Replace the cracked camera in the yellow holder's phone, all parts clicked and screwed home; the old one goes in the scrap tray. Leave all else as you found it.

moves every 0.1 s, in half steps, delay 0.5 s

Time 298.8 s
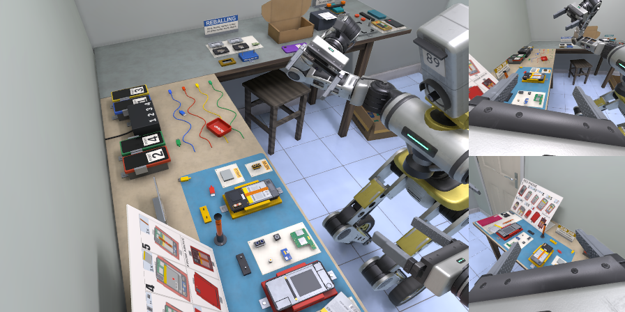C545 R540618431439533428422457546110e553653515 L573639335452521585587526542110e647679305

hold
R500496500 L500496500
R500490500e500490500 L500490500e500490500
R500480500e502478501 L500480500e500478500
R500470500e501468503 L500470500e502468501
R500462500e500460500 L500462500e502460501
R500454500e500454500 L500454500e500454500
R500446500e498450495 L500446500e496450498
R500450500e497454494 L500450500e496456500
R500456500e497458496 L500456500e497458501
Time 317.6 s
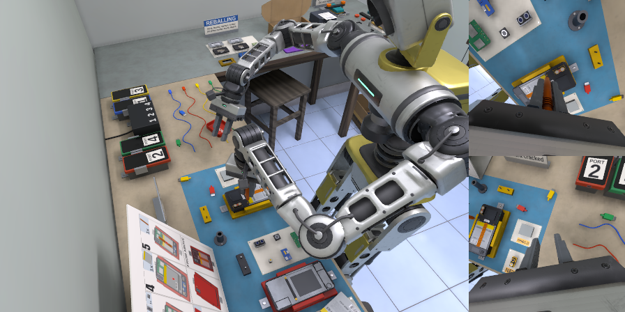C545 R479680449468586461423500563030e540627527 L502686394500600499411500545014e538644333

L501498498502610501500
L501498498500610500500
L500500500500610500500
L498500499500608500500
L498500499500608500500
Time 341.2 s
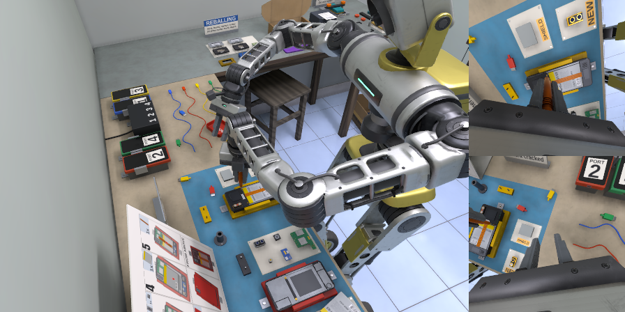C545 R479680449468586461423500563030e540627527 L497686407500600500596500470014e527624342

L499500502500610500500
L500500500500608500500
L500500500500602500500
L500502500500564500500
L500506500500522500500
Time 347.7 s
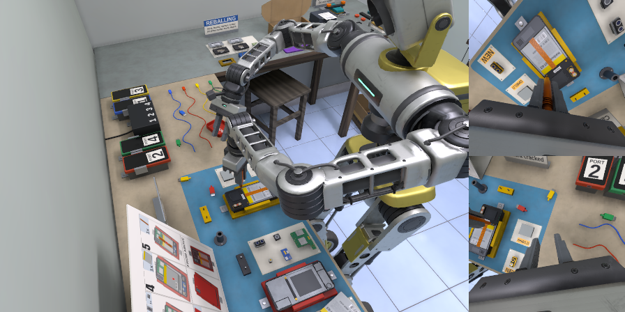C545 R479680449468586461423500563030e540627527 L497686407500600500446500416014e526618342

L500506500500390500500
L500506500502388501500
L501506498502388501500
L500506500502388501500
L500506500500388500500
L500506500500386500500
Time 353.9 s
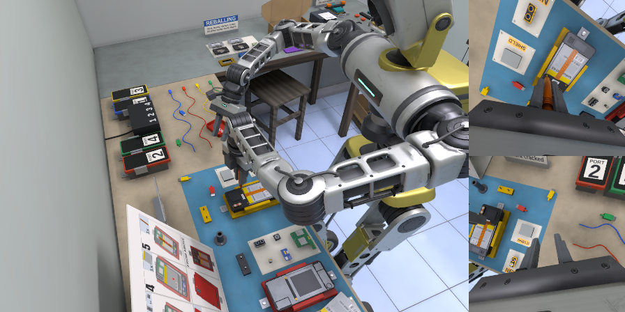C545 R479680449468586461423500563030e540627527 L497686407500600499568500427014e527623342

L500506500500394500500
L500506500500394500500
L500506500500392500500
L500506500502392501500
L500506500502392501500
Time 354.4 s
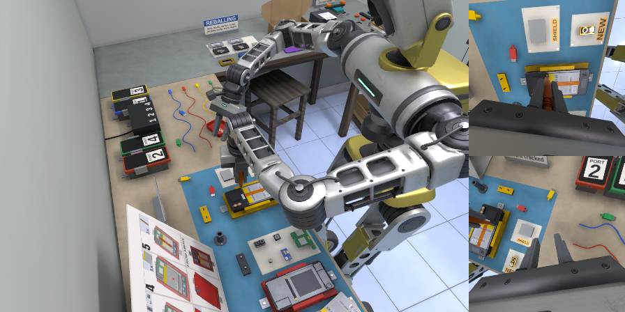C545 R479680449468586461423500563030e540627527 L497686407500600500599500517014e528627342

L500506500500394500500
L500506500500394500500e511528506
L500506500500392500500
L500506500500392500500
L500506500500394500500
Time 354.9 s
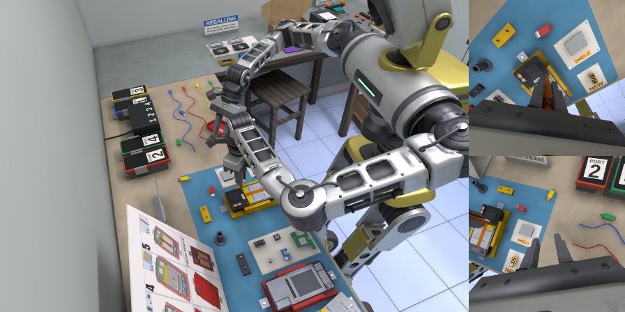C545 R479680449468586461423500563030e540627527 L497686407500600500540500592014e529631342

L500506500500394500500
L500506500500392500500
L500504500502400501500
L500496500502436501500
L501484498
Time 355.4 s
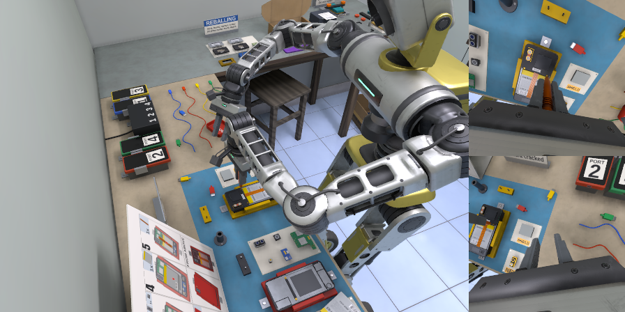C545 R479680449468586461423500563030e540627527 L497686407500600499445500583014e531637344

L502470492
R501500498501500498484 L503464481499498502500
R505502491504502497500 L506472458500500509500
R508504480505508494500 L507484434502500514500
R516506461507514490500 L512492416502500517500
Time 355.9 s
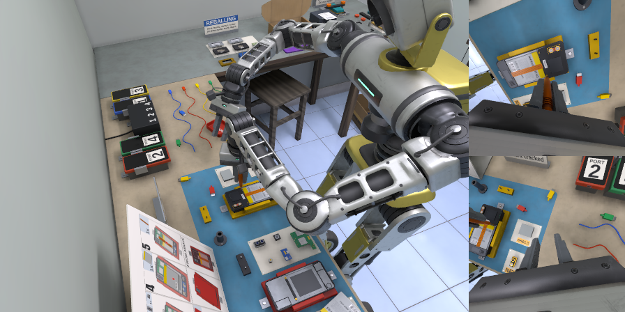C545 R479680449468586461423500563030e540627527 L497686407500600500401500513014e533642346

R523508447510520485500 L514494408501500519500
R524508440511524483500 L513496405501500521500
R525508439511526483500 L512494407501500521500
R528508438512526481500 L513494405501500519500
R528508438512524481500 L513494405501500519500
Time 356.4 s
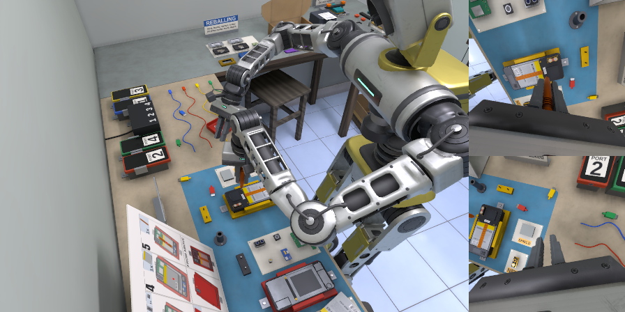C545 R479680447469588464424501565014e538629525 L498679398493600501401493511014e535640336

R529510436512524481500 L515492406501498521500
R528510438514526482500 L514492408501500521500
R528510438514524482500 L512494416500500518500
R527512440511524483500 L511494427499500515500
R523520451508522484500 L507496447502500510500
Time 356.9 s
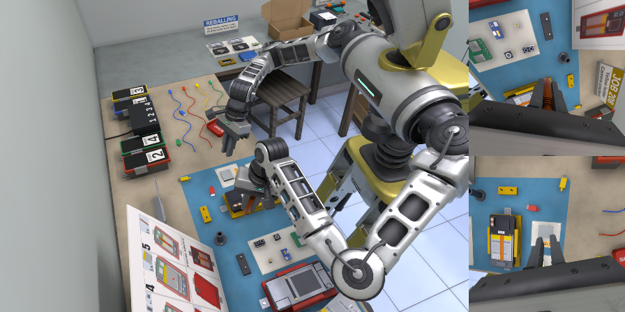C545 R486682431478595479441504581014e525640509 L502677372474597502404474511014e551640310

R518528465507520486500 L505496469501500507500
R513528475508514489500 L503498486
R508522484506510492500 L500500496
R504512493
hold
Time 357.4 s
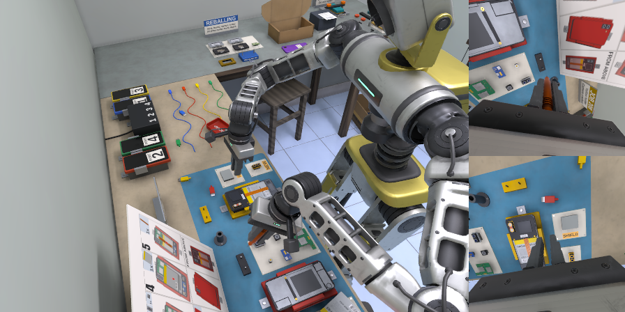C545 R494685413491599494462502593014e516646485 L505675348457590503410457511014e574634291

R500500500
hold
hold
hold
hold
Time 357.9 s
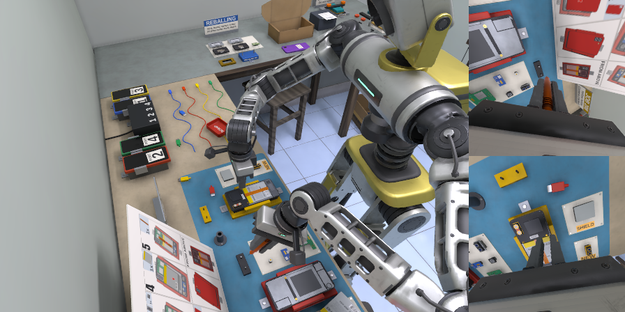C545 R497691407500600501474499597014e515649475 L506675344454589503412454511014e579632289

R500510500
R500522500
R500526500
R498522499
R498516499
R500510500
hold
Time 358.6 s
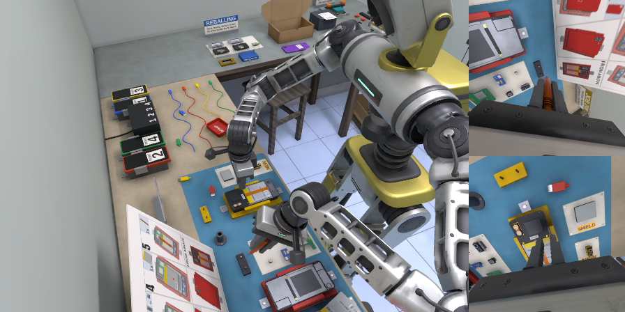C545 R497693407500600500474500597014e516649475 L506675344455589503412455511014e579632289

hold
hold
R500502500500500500497
hold
R500502500500500500497
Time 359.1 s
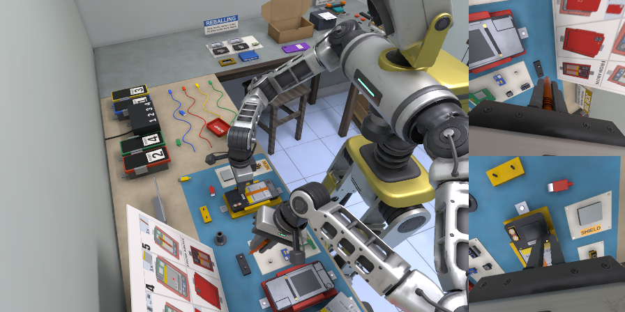C545 R497697407500600500474500597014e517651475 L506675344455589503412455511014e579632289

hold
R500502500500500500497
hold
hold
hold
hold
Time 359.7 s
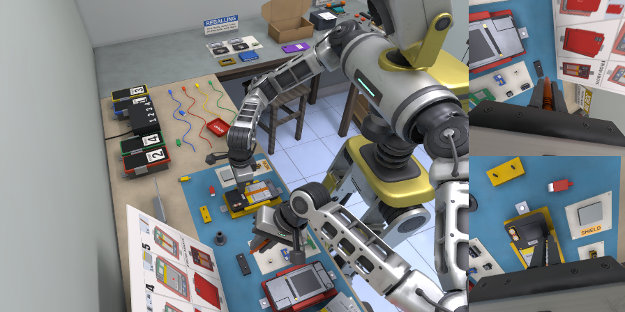C545 R497697407500600500474500597005e517651475 L506675344455589503412455511014e579632289

R500502500500500500509
hold
hold
hold
hold
R500500500500472500500
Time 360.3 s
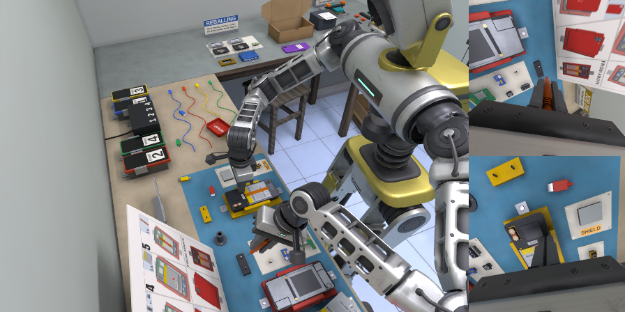C545 R497697407500600500474500597003e517651475 L506675344455589503412455511014e579632289

R500500500500442500500
R500500500500432500500
R500498500500432500500
R500498500500434500500
R500498500500440500500
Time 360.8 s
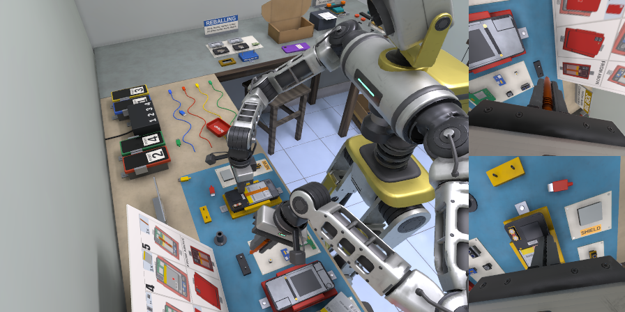C545 R497697407500600500474500597003e517651475 L506675344455589503412455511014e579632289

R500498500500464500500
R500496500500488500500
R500490500
R498484499
R489480494500508500500
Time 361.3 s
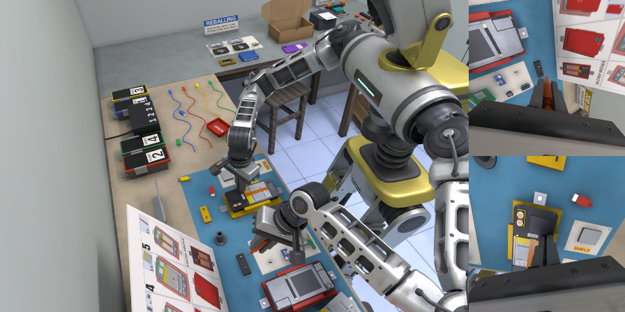C545 R497697407500600500424500565003e514646477 L506675344455589503412455511014e579632289

R479480489500516500500
R466488482500526500500
R457498480500534500500
R453502478500536500500
R452504475500536500500
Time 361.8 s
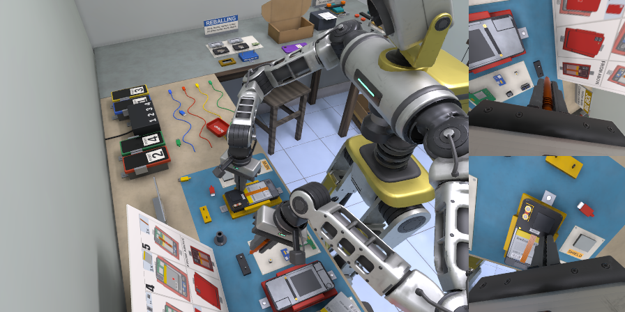C545 R497695407500600500414500552003e513644477 L506675344455589503412455511014e579632289

R452504475499536502500
R452502475499536502500
R451502477499536502500
R451504477500536500500
R454506476500536500500
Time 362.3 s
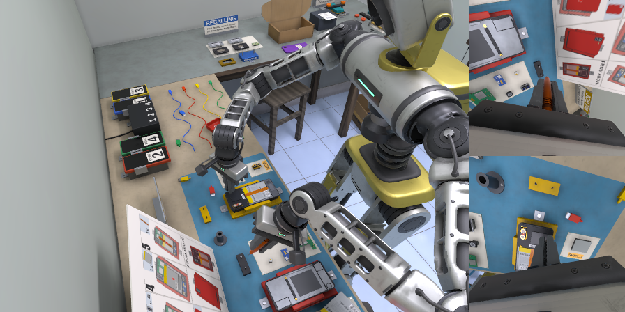C545 R487693402500600500430500572003e511643470 L506675344455589503412455511014e579632289

R459508479499534502500
R475522487501520503500
R488534496
R496530500
R500518500
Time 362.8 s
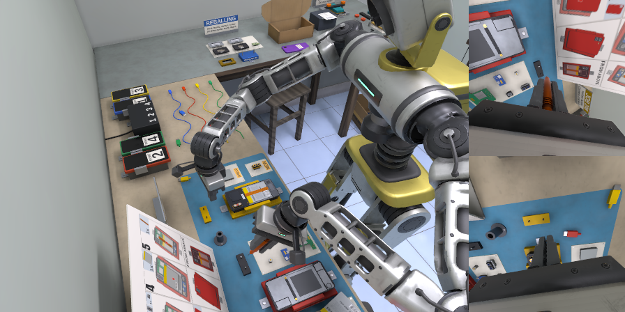C545 R474694395501600500459500591003e509640458 L506675344455589503412455511014e579632289

hold
R500502500
hold
hold
hold
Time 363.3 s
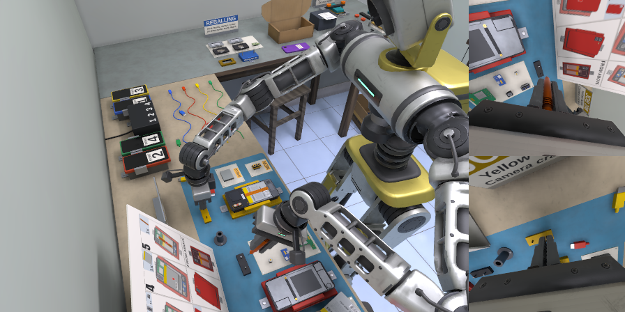C545 R467700392500600501474499597003e510639450 L506675344455589503412455511014e579632289

hold
hold
R500502500500502500508
R500504500
R500506500
R500504500
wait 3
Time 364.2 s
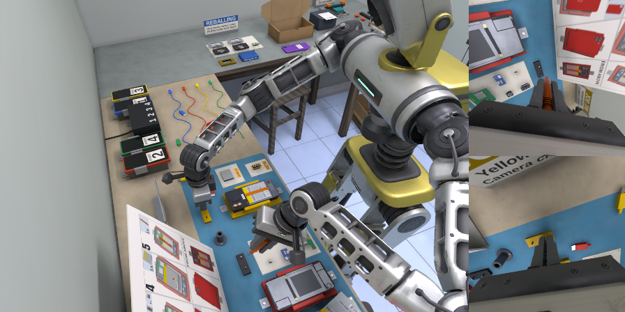C545 R467701392500600500474499597003e510640450 L506675344455589503412455511014e579632289

R500500500498500499511
hold
hold
hold
hold
hold
